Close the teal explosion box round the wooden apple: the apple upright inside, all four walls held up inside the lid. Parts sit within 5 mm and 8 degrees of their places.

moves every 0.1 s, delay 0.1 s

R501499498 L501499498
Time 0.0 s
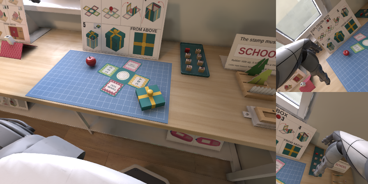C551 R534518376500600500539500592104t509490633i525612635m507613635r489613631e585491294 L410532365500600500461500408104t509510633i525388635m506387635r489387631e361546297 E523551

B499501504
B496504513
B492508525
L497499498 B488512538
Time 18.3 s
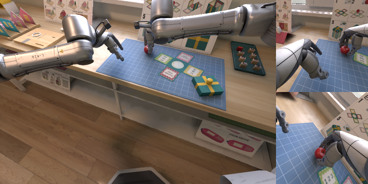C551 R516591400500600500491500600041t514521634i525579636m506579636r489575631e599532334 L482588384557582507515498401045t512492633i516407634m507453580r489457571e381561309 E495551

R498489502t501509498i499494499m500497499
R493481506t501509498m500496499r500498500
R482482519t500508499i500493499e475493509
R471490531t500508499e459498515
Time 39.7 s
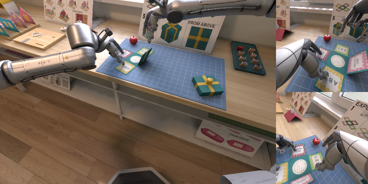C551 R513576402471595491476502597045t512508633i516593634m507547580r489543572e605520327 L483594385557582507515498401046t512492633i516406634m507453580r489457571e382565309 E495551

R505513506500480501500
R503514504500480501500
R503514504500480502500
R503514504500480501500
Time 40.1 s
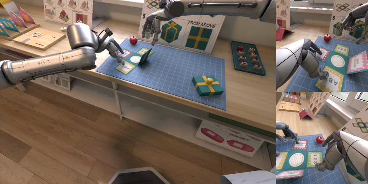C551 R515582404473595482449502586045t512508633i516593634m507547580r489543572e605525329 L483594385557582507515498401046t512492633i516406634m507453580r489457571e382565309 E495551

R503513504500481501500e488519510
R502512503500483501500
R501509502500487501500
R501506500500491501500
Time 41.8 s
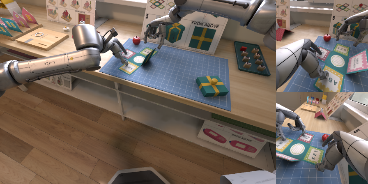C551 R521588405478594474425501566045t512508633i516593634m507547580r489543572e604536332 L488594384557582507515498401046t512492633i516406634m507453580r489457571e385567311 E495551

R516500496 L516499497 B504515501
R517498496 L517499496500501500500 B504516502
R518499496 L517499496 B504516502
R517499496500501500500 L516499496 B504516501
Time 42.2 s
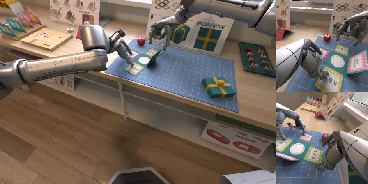C551 R528589404478594474425501566045t512508633i516593634m507547580r489543572e609537329 L495594383557582507514498401046t512492633i516406634m507453580r489457571e390567314 E495551

R517499495 L517499496 B505515501
R515499496e505498497 L516499496 B504514501
R514499497 L514499497 B504513502
R512498496 L512499497 B503512501
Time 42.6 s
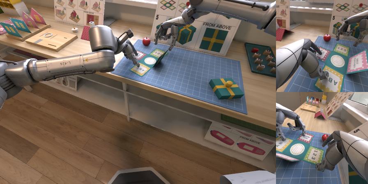C551 R535589403477594474426501567045t512508633i516593634m507547580r489543572e613536326 L501594382557582506514498401046t512492633i516406634m507453580r489457571e395568317 E495551

R510498496 L509499497 B503510501
R507499497 L508500498 B502507501
R505499498 L506499498 B501505501
R504499499 B501503500
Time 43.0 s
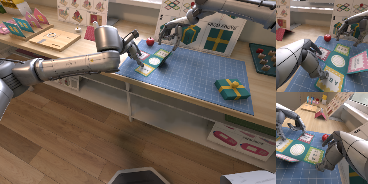C551 R540589402478594474426501567045t512508633i516593634m507547580r489543572e616536324 L506594381557582506514498401046t512492633i516406634m507453580r489457571e399569319 E495551

hold
hold
hold
hold
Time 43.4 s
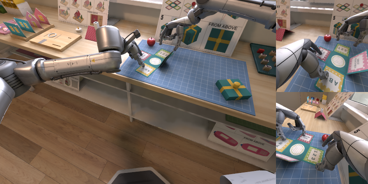C551 R540589402478594474425501567045t512508633i516593634m507547580r489543572e616536324 L507594381557582506514498401046t512492633i516406634m507453580r489457571e399569319 E495551

R499506499
R498513499
R498516499500499499500
R499514499
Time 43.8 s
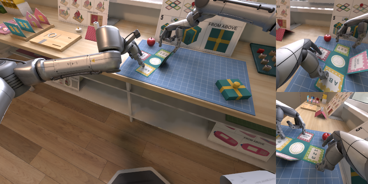C551 R540592402478594474425501567045t512508633i516593634m507547580r489543572e616537324 L506594381557582506514498401046t512492633i516406634m507453580r489457571e399569320 E495551

R499511499
R499508499500500500500
R499507498
Rt501504497i500497497
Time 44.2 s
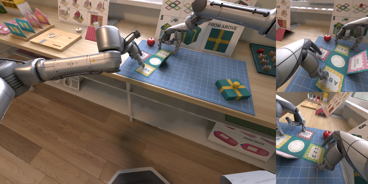C551 R540595402479594474425502566046t512508633i516593634m507547580r489543572e615540325 L507594381557582507514498401046t512492633i516406634m507453580r489457571e399569320 E495551

Rt502507494i500495495
Rt502506495
Rt502506495i500495495
Rt501504498i500498500
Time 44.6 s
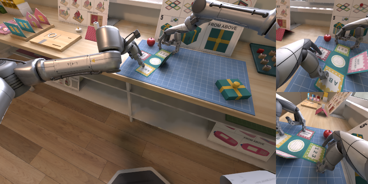C551 R540596402479594473425502566040t513512628i517590629m507547580r489543572e615540325 L506594381557582506514498401046t512492633i516406634m507453580r489457571e399569320 E495551

R500502499t500506501i500493501m500500498r500500498
Rt500508501i500490501m500500496r500500497
Rt500507500r500500497
Rt500508499i500490499m500500497r500500497 L499501499
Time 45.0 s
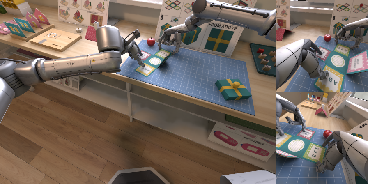C551 R540596402478594474425501566040t513513628i516590630m507547578r489544569e616540325 L507594381557582506514498401046t512492633i516406634m507453580r489457571e399569320 E495551

Rt501509499m500500497r500500497 L500504499
R499499498501500499500 L500504499
R498492497504500497500t500508499m500500497r500500497 L500503500
R497487496507500495500t500508499m500500497r500501497
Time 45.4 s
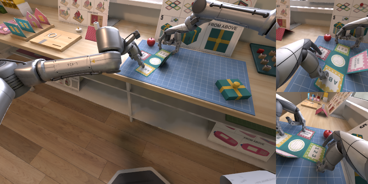C551 R540596402480595475425502566039t513513629i516591630m507547574r489544566e616540325 L506595381557582506514498401046t512492633i516406634m507453580r489457571e399569320 E495551

R496485495510500493500t500508498m500500497
R496488495510500492500t500508498m500500497r500501497e503482494
R496490495510500492500t500507498m500500497r500501497 Lt500498500
R495492495510501492500t500507498i502490498m500501497
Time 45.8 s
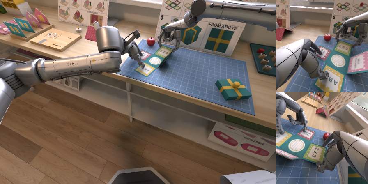C551 R540592401488598486425501566039t513514629i516590630m507547571r489545563e617533323 L506595381557582506513498401047t512493633i516406634m507453580r489457571e399569320 E495551

R495492495510501492500t500507498r500501498
R495492494510500493500t499507498m500502499r500501499
R495492493510500493500t500507499i501490499
R494492492510500492500t500507499 L500503499t500498500
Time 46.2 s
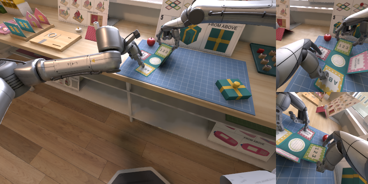C551 R539588400501600501425500566040t513514628i516591630m507549568r489546560e619528320 L506595381557582506513498401047t512493633i516406634m507453580r489457571e399569320 E495551

R493491492510499492500t500506499
R493491491510499493500t500507499 Lt500497500
R492491490509499494500t499507499
R493492491506500496500t500503499i501495499
